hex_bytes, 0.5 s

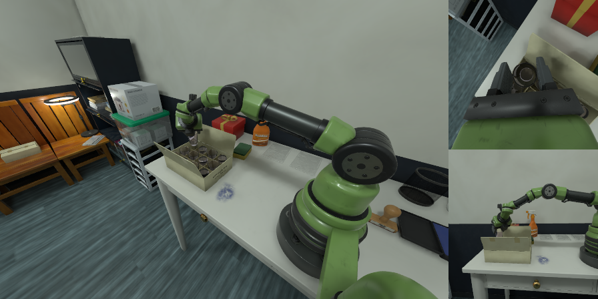R -139 290 603, -8 70 71, 99 0 11, 45. Camera 1187, 0 55 84, 100 0 0

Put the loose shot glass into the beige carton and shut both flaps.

69680796A8008008009F7
